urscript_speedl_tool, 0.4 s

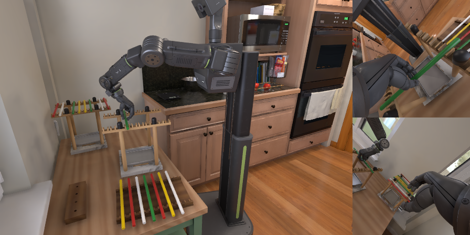R -203 123 1399, -30 92 -24, -73 -39 -57, 38, tips 12 13 105, 20 64 106, 5 65 106, -8 34 56, -18 33 50. L -263 348 950, -19 98 -7, -95 -20 -22, 10, tips 13 -27 105, 20 -50 106, 6 -49 105, -9 -36 47, -18 -35 43. Base. Camera 614, -1 35 94, 100 2 0

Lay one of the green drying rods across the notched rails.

speedl(in_tool([-0.001, 0.000, 0.000, 0.00, 0.00, 0.00]), a=5) # right
rq_move(134) # right
set_thumb([0.000, 0.000, 0.000]) # right
set_index([0.000, 0.000, 0.000]) # right
set_middle([0.000, 0.000, 0.000]) # right
set_ring([0.000, 0.000, 0.000]) # right
set_little([0.000, 0.000, 0.000]) # right
speedl(in_tool([0.040, 0.005, -0.080, 0.05, 0.08, -0.38]), a=5) # left
rq_move(189) # left
set_thumb([0.000, 0.014, 0.000]) # left
set_index([0.000, -0.013, 0.000]) # left
set_middle([0.000, -0.014, 0.000]) # left
set_ring([0.000, 0.002, 0.007]) # left
set_little([-0.001, 0.003, 0.008]) # left
set_base([0.000, 0.000, 0.000])
